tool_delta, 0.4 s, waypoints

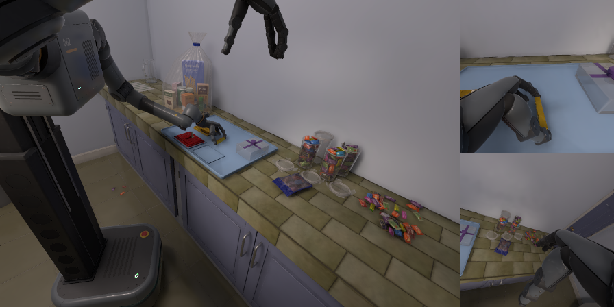R 53 53 525, 1 100 0, 98 -1 18, 96, tips 17 -11 123, 29 104 124, 6 105 125, -18 105 121. L -15 570 1027, 45 83 -32, -51 -5 -86, 44, tips 15 -3 123, 27 -85 125, 6 -44 65, -13 -41 58. Base. Camera 1345, 4 54 84, 100 -8 0

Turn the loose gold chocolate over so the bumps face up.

R500500500t500500501i500500500m500499500r500500500 L505500495502478501485t503485500i499512499m500499498r500500500
